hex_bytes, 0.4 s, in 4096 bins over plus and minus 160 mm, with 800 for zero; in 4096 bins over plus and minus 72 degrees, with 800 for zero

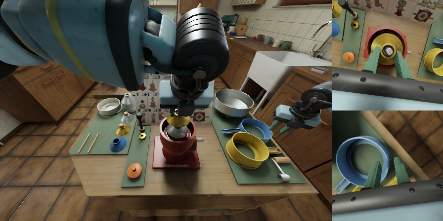R 502 397 315, 10 98 15, 86 -1 -50, 28. L 40 231 248, -1 92 39, 100 1 1, 32. Base. Head 0 42. Camera 1287, 0 67 74, 100 0 0

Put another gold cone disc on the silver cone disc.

800800800800800800BE17E180384D800800800C2F800800800800800
